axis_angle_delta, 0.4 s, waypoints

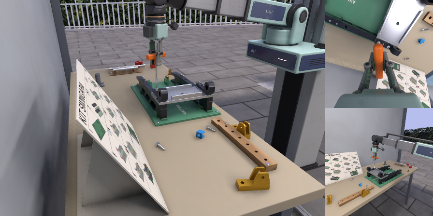R 750 132 1013, 3 1 -100, -43 90 -1, 16. Base. Camera 1010 989 1237, -28 -86 -43, -95 32 -3

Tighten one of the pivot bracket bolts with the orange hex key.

position: 0.1 0.0 0.8; rotation: -0.02 0.00 1.00 25.4; gripper: 0.0
base: 0.0 0.0 0.0
